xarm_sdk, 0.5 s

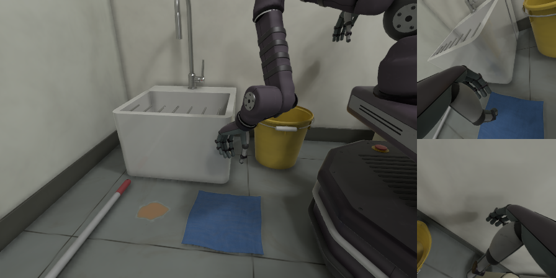R 637 95 576, 0 0 -100, 100 0 0, 114, tips 15 -24 137, 21 109 141, 4 109 141, -13 110 136, -28 111 118. L 162 536 230, -1 -2 -100, -77 -63 2, 35, tips 15 -17 140, 21 -67 141, 4 -67 141, -12 -68 136, -27 -71 121. Camera -478 549 616, 89 11 -45, 12 -99 -1
right.set_servo_cartesian([636.6, 94.8, 575.9, -179.9, 0.1, 90.0])
right.set_gripper_position(850)
right.move_thumb(15.1, -24.4, 137.4)
right.move_index(21.1, 109.2, 140.6)
right.move_middle(3.9, 109.5, 140.5)
right.move_ring(-12.6, 110.0, 135.9)
right.move_little(-28.1, 111.1, 118.2)
left.set_servo_cartesian([161.7, 536.3, 230.1, 178.9, -0.4, -50.7])
left.set_gripper_position(263)
left.move_thumb(15.3, -17.1, 140.1)
left.move_index(20.9, -67.3, 140.6)
left.move_middle(4.2, -67.4, 141.0)
left.move_ring(-12.4, -68.5, 136.0)
left.move_little(-27.2, -71.1, 120.8)

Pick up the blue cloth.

right.set_servo_cartesian([636.7, 94.8, 575.9, -179.9, 0.1, 90.0])
left.set_servo_cartesian([170.4, 488.6, 104.3, 180.0, 0.0, -42.2])
left.move_thumb(15.2, -16.8, 140.1)
left.move_index(20.9, -67.5, 140.7)
left.move_middle(4.2, -67.3, 141.1)
left.move_ring(-12.5, -68.9, 136.0)
left.move_little(-27.3, -71.0, 120.8)
